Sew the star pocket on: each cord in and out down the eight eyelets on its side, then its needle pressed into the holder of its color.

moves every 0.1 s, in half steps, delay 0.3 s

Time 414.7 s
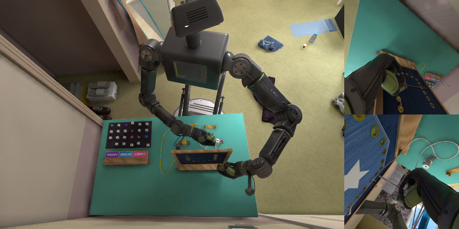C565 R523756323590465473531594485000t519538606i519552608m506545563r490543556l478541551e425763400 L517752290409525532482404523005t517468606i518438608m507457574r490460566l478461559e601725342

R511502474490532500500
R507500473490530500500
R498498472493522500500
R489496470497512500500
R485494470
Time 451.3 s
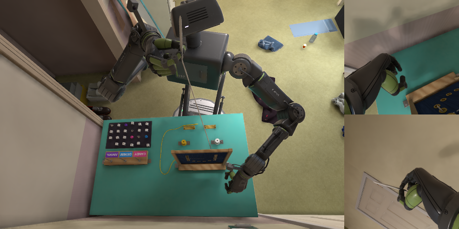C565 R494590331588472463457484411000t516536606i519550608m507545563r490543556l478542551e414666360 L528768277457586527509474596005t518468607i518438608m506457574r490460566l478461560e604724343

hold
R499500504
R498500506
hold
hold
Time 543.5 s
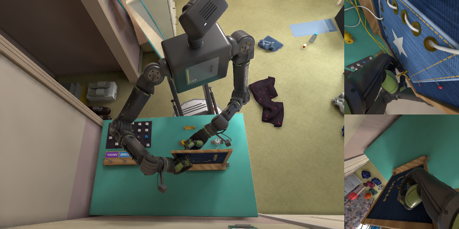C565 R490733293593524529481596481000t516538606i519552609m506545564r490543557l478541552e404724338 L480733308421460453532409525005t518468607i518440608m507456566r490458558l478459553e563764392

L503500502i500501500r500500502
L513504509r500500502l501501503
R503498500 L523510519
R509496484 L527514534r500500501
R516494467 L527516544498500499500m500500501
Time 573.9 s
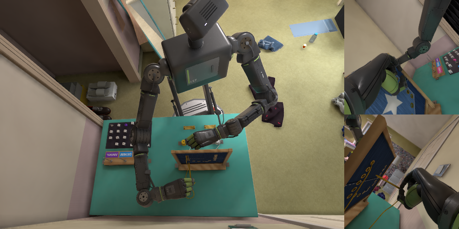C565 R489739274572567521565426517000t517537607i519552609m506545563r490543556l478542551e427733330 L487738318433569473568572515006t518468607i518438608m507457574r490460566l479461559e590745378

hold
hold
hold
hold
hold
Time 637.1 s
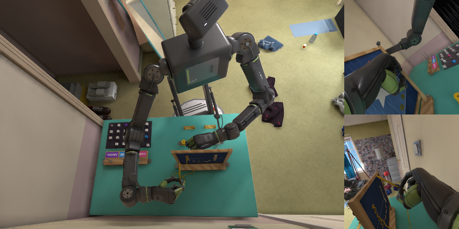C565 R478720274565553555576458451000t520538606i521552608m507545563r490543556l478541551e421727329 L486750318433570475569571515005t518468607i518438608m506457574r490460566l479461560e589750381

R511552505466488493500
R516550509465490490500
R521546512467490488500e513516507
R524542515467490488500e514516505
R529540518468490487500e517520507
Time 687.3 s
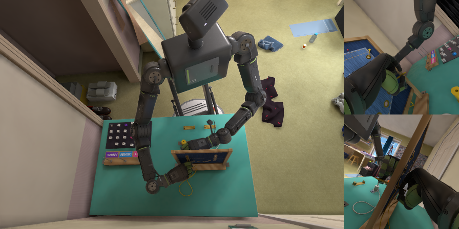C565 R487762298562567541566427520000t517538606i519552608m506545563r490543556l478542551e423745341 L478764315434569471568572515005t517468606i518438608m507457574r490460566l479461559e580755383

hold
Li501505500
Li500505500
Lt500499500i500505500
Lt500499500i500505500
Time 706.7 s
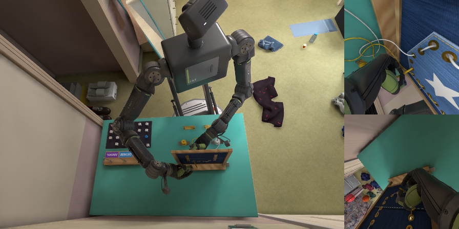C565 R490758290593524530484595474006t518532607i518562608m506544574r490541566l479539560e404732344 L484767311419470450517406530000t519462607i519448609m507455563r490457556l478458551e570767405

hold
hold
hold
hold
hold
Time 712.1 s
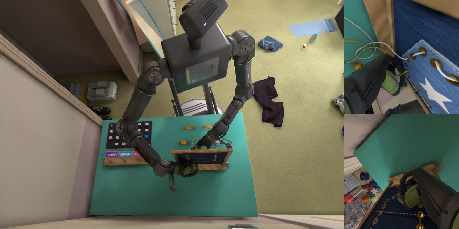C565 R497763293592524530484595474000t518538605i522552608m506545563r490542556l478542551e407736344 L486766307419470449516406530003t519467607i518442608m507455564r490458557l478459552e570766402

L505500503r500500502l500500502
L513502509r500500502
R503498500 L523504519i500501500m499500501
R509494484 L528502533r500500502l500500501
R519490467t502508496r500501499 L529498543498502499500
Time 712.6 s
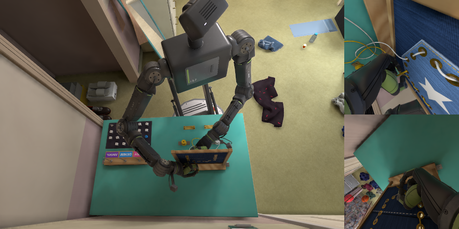C565 R497763294592524530484595474000t518538605i522552608m506545563r490542556l478542551e407736344 L486766307419470449516406530006t518468607i518437608m507457573r490459564l478460558e570766402

R525488451 L532486548495506494500
R526482447 L538472550491510489500e561486521
R511458461490498493500 L547456548487518481500
R491432481480496486500 L553444543483528473500
R473410496472494480500 L554440538478534469500
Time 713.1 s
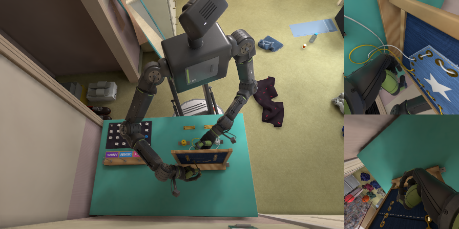C565 R501762285592524530484595474000t519538605i522552608m506545563r490543556l478542551e416736337 L494765318417471452514406532005t518468607i518438608m506457574r490459566l478460559e582766411

R468400504469492475500 L553444536477538471500
R467396508469492475500e454478519 L552448530478540472500
R467396511469490475500 L550452523480542473500
R466396513469490475500t503509496i499491494 L546458518480544473500
R467396516470492474500 L543462516481544474500
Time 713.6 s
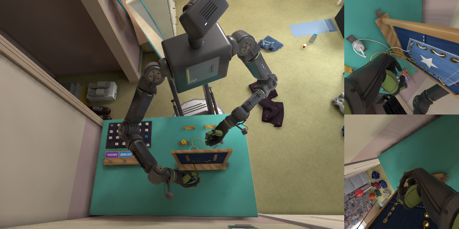C565 R497740281594515531501589454000t519538606i522551607m506545563r490543556l478542551e407731340 L508753329402489481502411546005t518468607i518438608m506457574r490459566l478460559e607750405

R464396519470492474500 L540466513485542477500
R465398522470490474500i501492494 L535470513487540481500
R465400524469490475500 L526478509489532485500
R466400527467490474500 L518486506493520490500
R465402532465490473500 L508492503496510495500
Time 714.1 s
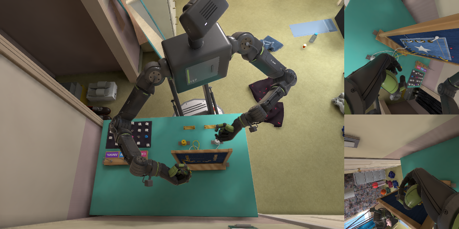C565 R488715285593504535522571433000t519537606i519552608m506545563r490543556l478542551e400728344 L519745334402510517502419559005t518468607i518438608m506457574r490459566l478460559e616737398

R466406534465490470500 L503496502
R469430537467490471500
R478460538469490475500
R491494530477492481500
R500520517487496488500
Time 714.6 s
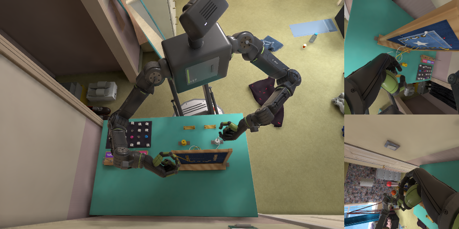C565 R478688293589494545543539419000t519538606i520552608m506545563r490543556l478542551e398728348 L523742336407520532505423563005t518468607i518438608m506457574r490459566l478460559e617732394

R503520510
hold
hold
hold
hold
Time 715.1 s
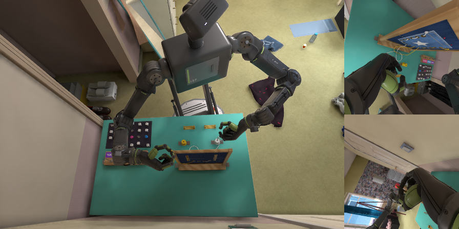C565 R475687299585490551552517416000t519538606i520552608m506545563r490543556l478542551e401737352 L523742336407520532505422563005t518468607i518438608m506457574r490459566l478460559e617732394

hold
hold
hold
hold
hold
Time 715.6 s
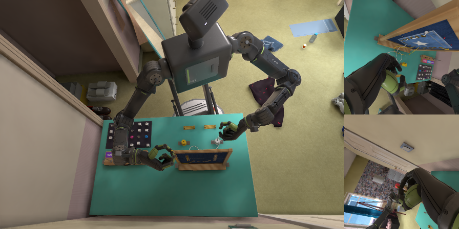C565 R475687299585490551552517416000t519538606i520552608m506545563r490543556l478542551e401737352 L523742336407520532505423563005t518468607i518438608m506457574r490459566l478460559e617732394

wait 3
R500502507490498497500
R497508510480498498500
R496512512480500498500
R496510512481500499500
R499504512
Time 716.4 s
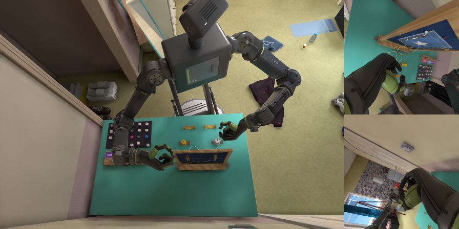C565 R475687300585491552553512416000t519538606i520552608m506545563r490543556l478542551e402739352 L523742336407520532505423563005t518468607i518438608m506457574r490459566l478460559e617732394

R501500513
R501498516
R500500514
R500510510
R501524506
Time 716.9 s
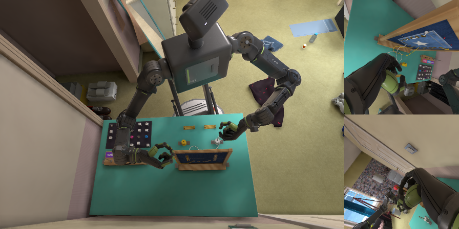C565 R474690302585496553553503415000t519538606i520552608m506545563r490543556l478542551e403741354 L523742336407520532505423563005t518468607i518438608m506457574r490459566l478460559e617732394

R500540503503500502500
R499556502506500502500
R497564500506500502500
R494566501508500503500
R496558502507500505500
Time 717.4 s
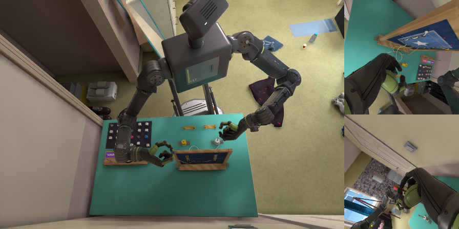C565 R474694304585496553553503415000t523537607i520552608m506545563r490543556l478542551e403744357 L523742336407520532505423563005t518468607i518438608m506457574r490459566l478460559e617732394

R498546503505500503500
R498530503
Rt497510494
hold
R500500503t497509494i500494497
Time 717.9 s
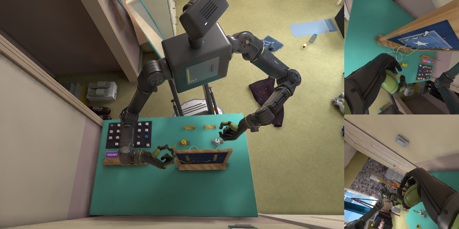C565 R473708304585495552552508415000t523537607i520552607m506545563r490543556l478542551e405749364 L523742336407520532505423563005t518468607i518438608m506457574r490459566l478460559e617733394

hold
Rt497511493i501492496
hold
hold
hold
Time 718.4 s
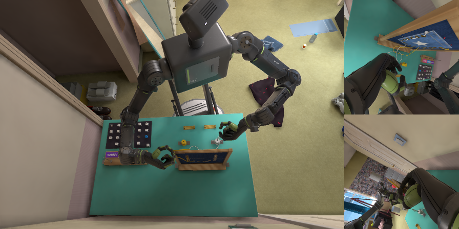C565 R473709304585495552552509415000t522537608i519551606m506545563r490543556l478542551e405749365 L523742336407520532505423563005t518468607i518438608m506457574r490459566l478460559e617732394

hold
hold
hold
hold
hold
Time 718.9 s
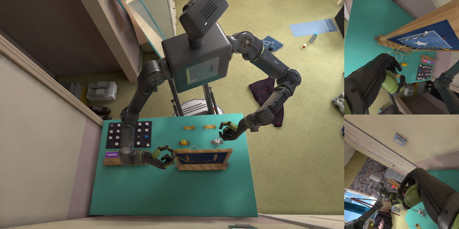C565 R473709304585495552552509415000t522537608i519551606m506545563r490543556l478542551e405749365 L523742336407520532505423563005t518468607i518438608m506457574r490459566l478460559e617732394

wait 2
R499488502
R493480503499500502500
R480482503495500504500t498510494i501494498
R466490503493502507500t499509495i501493497
R456496503490502510500t500510495i502492496
R463498503491500509500
R483498503t500510494i501492495
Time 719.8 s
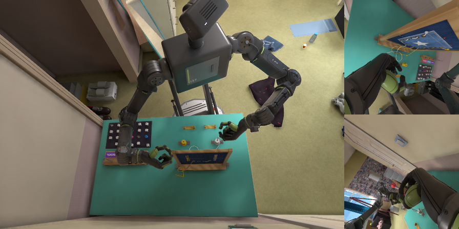C565 R470707304585498552552508415000t519539606i520549606m506545563r490543556l478542551e403747364 L523742336407520532505423563005t518468607i518438608m506457574r490459566l478460559e617732394

hold
hold
Rt500507496i501495497m500501498r500501498l500501499
Rt499501499i499500500
Ri499501500m500500501r500500501l501500501
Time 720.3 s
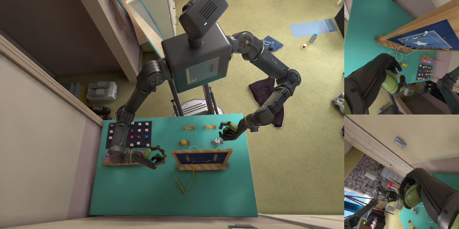C565 R464707304586504551551507414000t519539606i520549607m506545563r490543556l478542551e400745365 L523742336407520532505422563005t518468607i518438608m506457574r490459566l478460559e617732394

Rm500499504r500498504l501498503
R500498503m500498505r500498504l501498504
Rm500499504r500499503
Rr500500502
Rl500500501
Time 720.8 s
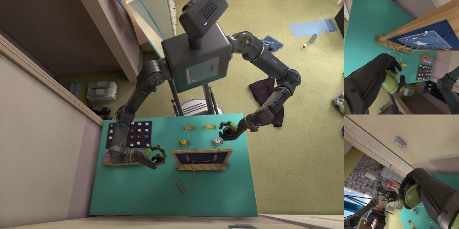C565 R464707304586504552551507414000t518539606i519551607m506545564r490542557l478541552e400745364 L523742336407520532505423563005t518468607i518438608m506457574r490459566l478460559e617732394

Rm500500501
Ri501498500
Rt500502499m500500501
Rr500499501
Ri500499499
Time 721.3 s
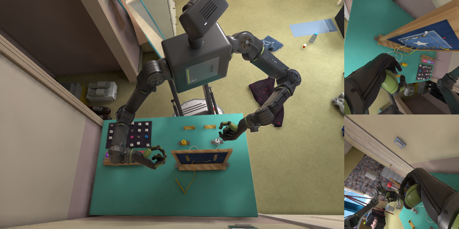C565 R464707304586504552551507414000t518539606i519551607m506544567r490542560l478540554e400745365 L523742336407520532505423563005t518468607i518438608m506457574r490459566l478460559e617732394

R503504500495498504500i500500499m500500501l501500501
R505514493486496510500t499497500i499505501m500500503r500500502l500500502
R507524487480492515500t500493501i499511501m500500505r500501503l500500503
R508532481474490519500t500492501i499512501m500500505r500501503
R510536483470488521500t500494500i498508500r500500502
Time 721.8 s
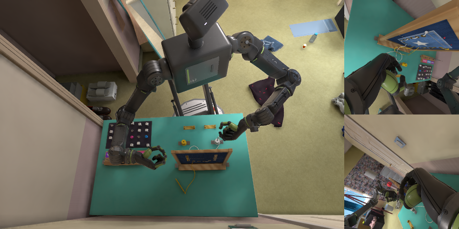C565 R464709303585507552552506415000t518539606i520551607m506544568r490541561l478540555e400745364 L523742336407520532505423563005t518468607i518438608m506457574r490459566l478460559e617732394

R510536483470488521500r500500502l500500501
R510536483472488519500i499501500r500499501
R509538484472488519500r500499501
R509538484470486518500r500499501l501499501
R510538485470484518500
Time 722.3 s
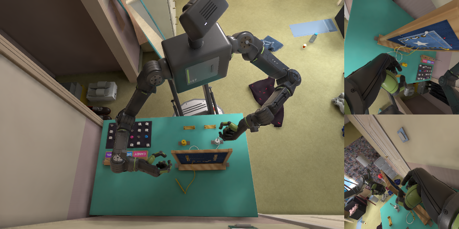C565 R466719298576535555560495420008t518530607i518563608m506544574r490541565l478540558e402742357 L523742336407520532505422563005t518468607i518438608m506457574r490459566l478460559e617732394

R510540485471484516500
R509542484471484516500l500499501
R509542484471484516500
R510540485472482515500
R509542487472480515500
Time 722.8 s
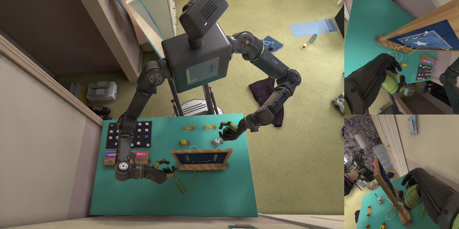C565 R467732292561561552572485433009t517530606i518563608m506544574r490540566l479539559e405740350 L523742336407520532505423563005t518468607i518438608m506457574r490459566l478460559e617732394

R508544486472480515500
R508542486472480512500
R508542489473478510500
R508544489475476511500
R507544487475474511500
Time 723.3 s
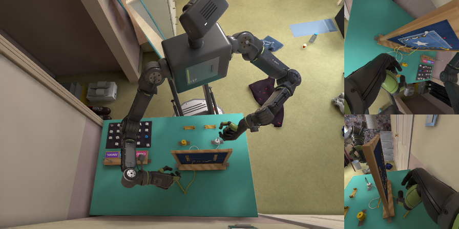C565 R468745287542580542585481452009t517530606i518563608m506544574r490540566l478539560e410739345 L523742336407520532505423563005t518468607i518438608m506457574r490459566l478460559e617732394

R505546489476474510500
R507546490477474508500
R506544492477472508500
R504544491477472508500
R504544491480470508500
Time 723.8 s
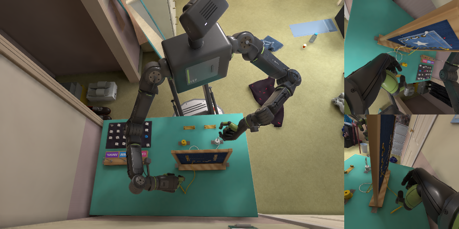C565 R469758283525592530596481478009t517530606i518563608m506544574r490540566l478539560e415739340 L523742336407520532505423563005t518468607i518438608m506457574r490459566l478460559e617732394

R504544491480470508500
R504544491481470506500
R503544492483468507500
R502542494485466507500
R502542494485466507500
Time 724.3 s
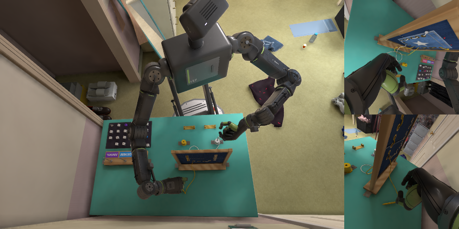C565 R470772279512598517599486509009t517530606i518563608m506544574r490540566l478539560e421738336 L523742336407520532505423563005t518468607i518438608m506457574r490459566l478460559e617732394

R502542494487468505500
R501542496487466505500
R501536496488468503500
R500528497490474503500
R500518500495482504500
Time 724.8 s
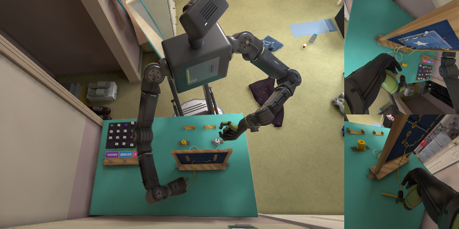C565 R470784275503600506592495540009t517530606i518563608m506544574r490540566l478539560e428736331 L523742336407520532505423563005t518468607i518438608m506457574r490459566l478460559e617732394

hold
R499500502
hold
hold
hold
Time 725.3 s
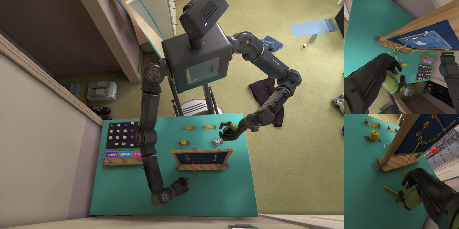C565 R470790274500600500583500555009t517530606i518563608m506544574r490540566l478539560e434735328 L523742336407520532505423563005t518468607i518438608m506457574r490459566l478460559e617732394

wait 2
R501504498505500496500t500502499i500498499
R501512496511498495500t501505498i501495498m500500498r500500498l501501498
R502516494512498494500t500502499i500498499m500499500r499500500l501500500
R502518497508500496500t501505498i501496498m500500498r500500498l500501498
R502518501504500498500t500499501i500501501m500500502r500500501l500500501e564450469
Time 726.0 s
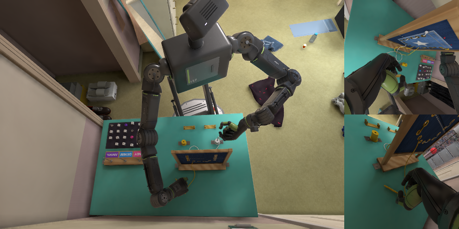C565 R470792273502600505583496555006t518532606i518562607m506544573r490540566l479539559e438732326 L523742336407520532505423563005t518468607i518438608m506457574r490459566l478460559e617732394

R499514509e564446472
Ri499502502e540464485
hold
R498500506
hold
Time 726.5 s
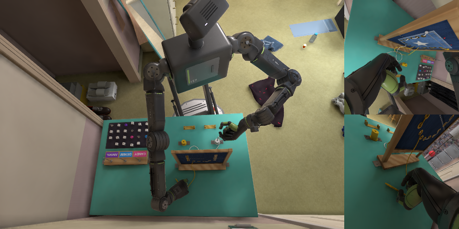C565 R470796273505600509583491556004t518533606i518561607m507543574r490540566l479539559e451722319 L523742336407520532505423563005t518468607i518438608m506457574r490459566l478460559e617732394

hold
hold
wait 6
R498496506
hold
hold
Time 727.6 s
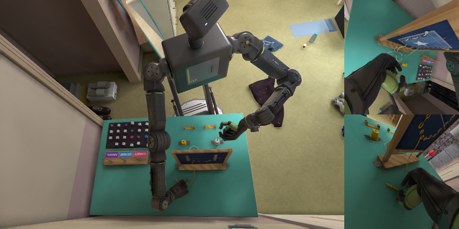C565 R470797273504600509583492555005t518533606i518561608m507544575r490540566l479539559e453720319 L523742336407520532505423563005t518468607i518438608m506457574r490459566l478460559e617732394

hold
R500496503
Re497504498 L500502503
hold
hold
L499498502
